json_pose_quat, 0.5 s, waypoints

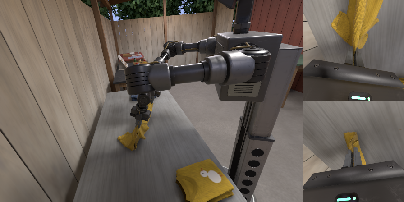R 575 -150 156, 29 0 -96, -96 -1 -29, 5. L 569 169 156, 30 1 -95, -95 -2 -30, 5. Base. Camera 251 820 680, 28 -85 -45, -96 -27 -9
{"right": {"position": [0.575, -0.150, 0.156], "rotation": [0.103, -0.704, 0.695, -0.105], "gripper": 0.005}, "left": {"position": [0.569, 0.169, 0.156], "rotation": [0.109, -0.705, 0.692, -0.107], "gripper": 0.005}, "base": [0.000, 0.000, 0.000]}

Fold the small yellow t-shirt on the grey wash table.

{"right": {"position": [0.571, -0.151, 0.156], "rotation": [0.158, -0.694, 0.685, -0.156], "gripper": 0.000}, "left": {"position": [0.566, 0.169, 0.156], "rotation": [0.160, -0.695, 0.683, -0.158], "gripper": 0.000}, "base": [0.000, 0.000, -0.001]}
